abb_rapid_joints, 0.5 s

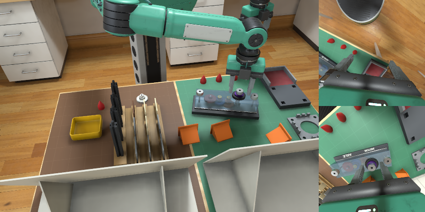R joints 100 10 -104 76 -78 80 -76, 643 23 92, 0 0 -100, 64 77 0, 48. L joints 91 54 -80 126 97 -98 73, 451 218 153, 0 0 -100, 0 100 0, 110. Torso joints 520. Camera 1158 -494 673, -67 29 -68, 43 90 -5
T_ROB_R: MoveAbsJ [99.7,9.7,-104.4,76.4,-77.8,80.1,-76.1], vmax, fine, tool0;
T_ROB_R: g_MoveTo 48.2;
T_ROB_L: MoveAbsJ [91.2,53.9,-80.3,126.4,96.9,-98.1,73.2], vmax, fine, tool0;
T_ROB_L: g_MoveTo 110.0;
Set_torso [519.9];

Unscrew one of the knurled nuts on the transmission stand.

T_ROB_R: MoveAbsJ [102.5,8.9,-108.6,76.2,-73.8,77.4,-12.0], vmax, fine, tool0;
